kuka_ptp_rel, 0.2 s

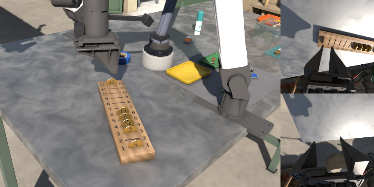R joints 1 29 69 86 89 -1, 399 -295 979, -7 1 -100, -3 100 1, 75. L joints 55 19 93 69 93 25, 231 39 938, 3 4 -100, 51 86 5, 24. Camera 666 494 1264, -65 -54 -53, -67 73 8

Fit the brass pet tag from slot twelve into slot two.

L: PTP_REL {A1 0.00, A2 1.01, A3 1.84, A4 -2.70, A5 -1.32, A6 -0.53}
L: GRIP(23.7)
